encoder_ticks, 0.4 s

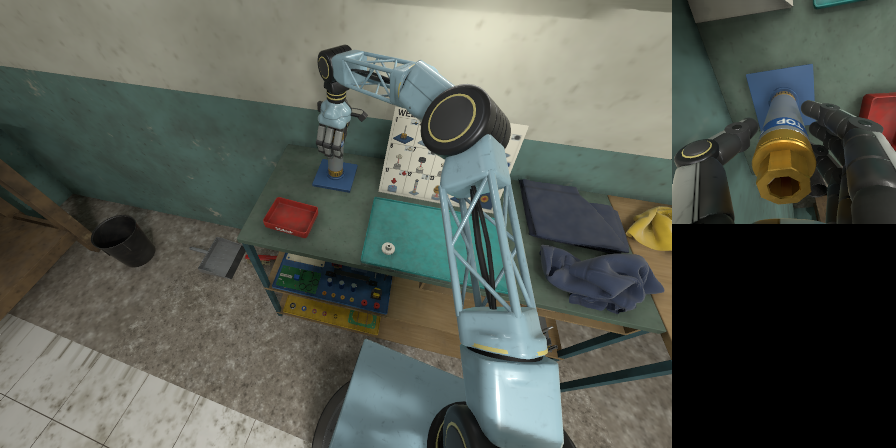R joints -20 62 44 53 -39 77 -122, 766 536 151, 0 0 -100, -100 6 0, 69, tips 0 -47 176, 30 30 178, 0 45 178, -30 31 178. Torso joints 470. Camera 9 231 792, 55 22 -81, 37 -93 0
1825,2752,2550,2651,1606,2927,654,69,0,-47,176,30,30,178,0,45,178,-30,31,178,470

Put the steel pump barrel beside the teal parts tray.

1797,2728,2466,2655,1682,2905,1089,68,0,-48,175,30,30,178,0,45,178,-30,31,178,470
